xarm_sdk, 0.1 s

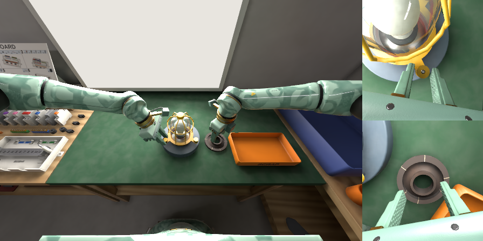R 478 -170 60, 1 -1 -100, 65 -76 1, 60. L 452 75 68, -6 -42 -90, -99 14 0, 29. Base. Head 0 49. Camera 162 0 526, 66 0 -75, 0 -100 0
right.set_servo_cartesian([477.7, -170.4, 60.4, 179.2, 0.1, 40.2])
right.set_gripper_position(467)
left.set_servo_cartesian([452.3, 75.4, 68.4, 180.0, -25.3, -97.8])
left.set_gripper_position(221)
base.move(0.0, 0.0, 0.0)
head.move(-0.1, 48.8)

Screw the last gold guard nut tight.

right.set_servo_cartesian([477.9, -170.5, 60.3, 179.2, 0.1, 40.2])
left.set_servo_cartesian([451.1, 75.1, 69.0, 180.0, -25.3, -79.2])
